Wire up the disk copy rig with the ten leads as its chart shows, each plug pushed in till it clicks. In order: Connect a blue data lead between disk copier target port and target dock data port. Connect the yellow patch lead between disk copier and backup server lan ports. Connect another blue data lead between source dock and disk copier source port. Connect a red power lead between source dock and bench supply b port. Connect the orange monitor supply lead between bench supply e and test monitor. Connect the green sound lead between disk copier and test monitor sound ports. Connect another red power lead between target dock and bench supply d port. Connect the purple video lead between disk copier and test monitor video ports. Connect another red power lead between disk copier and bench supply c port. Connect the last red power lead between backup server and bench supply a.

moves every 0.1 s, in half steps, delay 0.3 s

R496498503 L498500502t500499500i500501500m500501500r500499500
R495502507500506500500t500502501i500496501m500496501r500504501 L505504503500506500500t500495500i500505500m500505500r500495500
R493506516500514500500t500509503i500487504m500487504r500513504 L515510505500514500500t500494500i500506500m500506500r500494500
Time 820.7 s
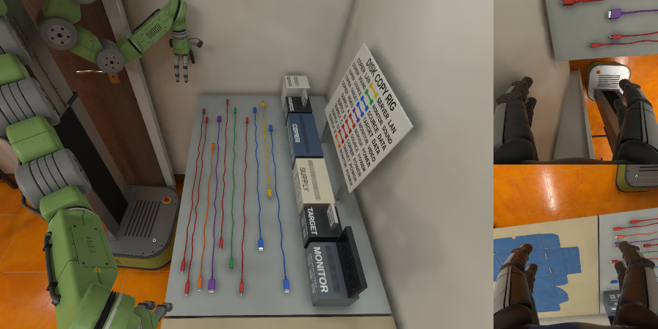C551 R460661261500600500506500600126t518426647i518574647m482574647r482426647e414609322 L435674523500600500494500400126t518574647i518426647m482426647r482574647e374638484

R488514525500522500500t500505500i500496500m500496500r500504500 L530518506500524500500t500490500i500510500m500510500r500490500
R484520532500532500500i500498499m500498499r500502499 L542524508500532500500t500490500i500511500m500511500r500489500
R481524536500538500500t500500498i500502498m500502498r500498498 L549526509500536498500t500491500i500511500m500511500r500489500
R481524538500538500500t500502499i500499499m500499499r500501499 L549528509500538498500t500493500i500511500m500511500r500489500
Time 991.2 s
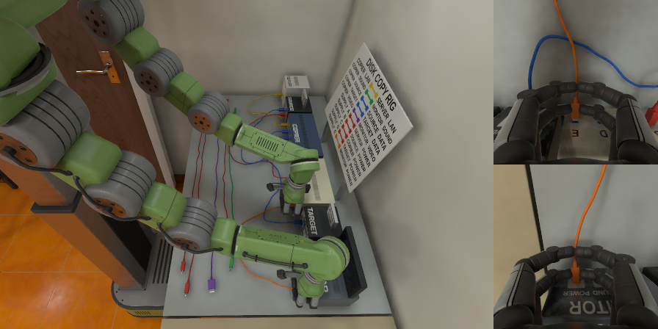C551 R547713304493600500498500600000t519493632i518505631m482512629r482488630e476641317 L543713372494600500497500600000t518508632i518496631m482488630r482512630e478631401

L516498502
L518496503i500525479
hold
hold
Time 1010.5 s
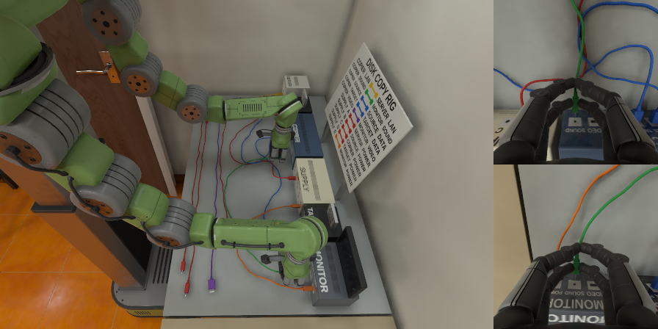C551 R540708313499600500488500599000t519503644i518512645m482510646r482491646e464649321 L536708426495600500499500600000t519503646i518494647m482490646r482510645e462643425

R496498500500500498500 L496496502
hold
hold
hold
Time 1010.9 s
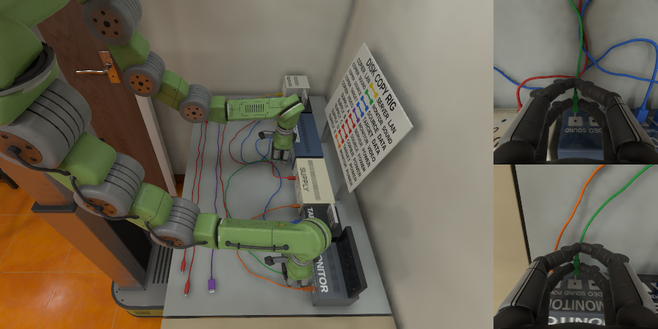C551 R541709313499600500488500599000t519503644i518512645m482510646r482490646e464648321 L537709426496600500498500600000t519503646i518494647m482490646r482510645e462643425

hold
R498496502
L498498502
hold
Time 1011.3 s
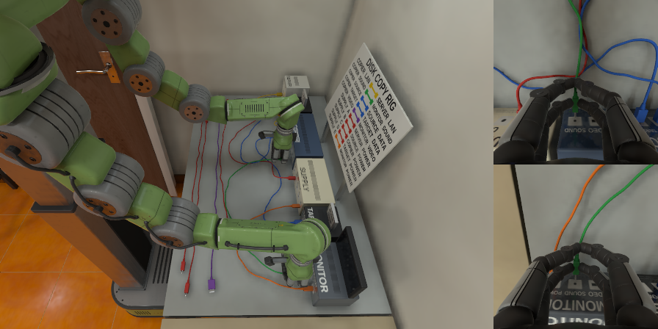C551 R541709313500600500488500599000t519503644i518512645m482510646r482491646e464648321 L537709426496600500498500600000t519503646i518494647m482490646r482510645e462643425

R498498502
hold
hold
hold
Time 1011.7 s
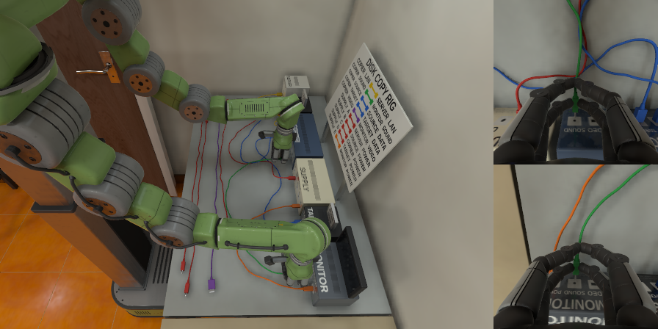C551 R541709313500600500488500599000t519503644i518512645m482510646r482491646e464648321 L537709426496600500498500600000t519503646i518494647m482490646r482510645e462643425

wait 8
R500500500500500502500 L498498500500500502500
R504500498500502504500 L500498500500500504500
R508500498500504504500 L504498498
R508498500 L508498500
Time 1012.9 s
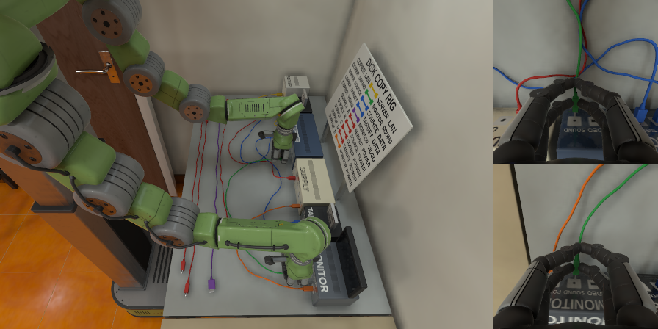C551 R541709314500600500488500599000t519503643i518512645m482510646r482491646e464648321 L537709426496600500498500600000t519503646i518494647m482490646r482510645e462643425

R508498500 L508498500
R508498500 L508498500
R508498500 L508498500
R508498502 L508498500
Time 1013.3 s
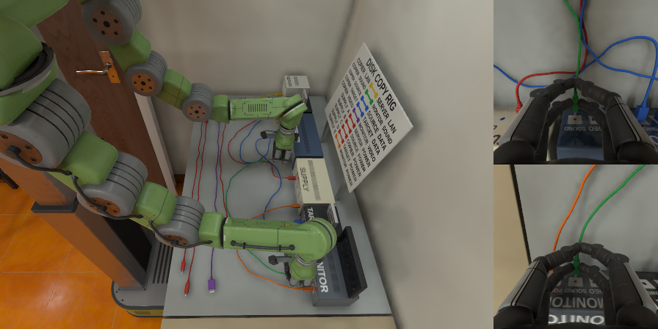C551 R543709313497600500490500600000t519503643i518512645m482510646r482491646e467647321 L539709426494600500498500600000t519503646i518494647m482490646r482510645e464642425

R508498500 L508498502
R510498500 L510498502
R512498500 L512498502
R514498500 L514498500500500500500
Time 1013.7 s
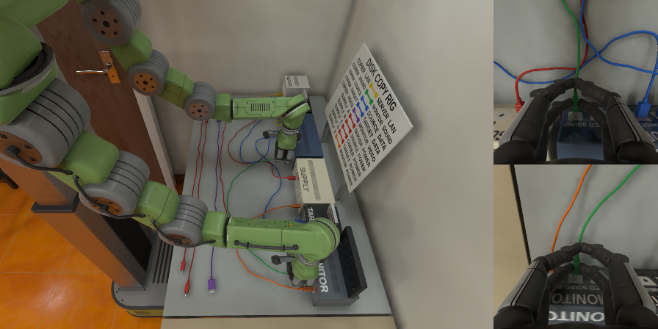C551 R545709313497600500490500600000t519503643i518512645m482511646r482491646e470645321 L540709426494600500498500600000t519503646i518494647m482490646r482510645e467641425

R514498500 L514498500
R518498501m500454464 L516498502
L516498502
R514500500
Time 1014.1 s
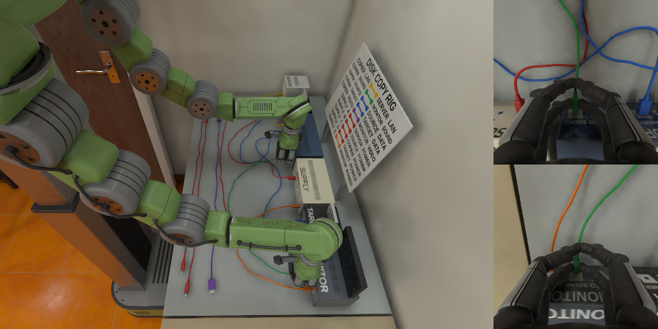C551 R546709314497600500490499600000t519503643i518512645m482511646r482491646e472644321 L542708426493600500498500600000t519503646i518494647m482490646r482510645e470639425

hold
R508498500r500545464
hold
R504498500 L504498500
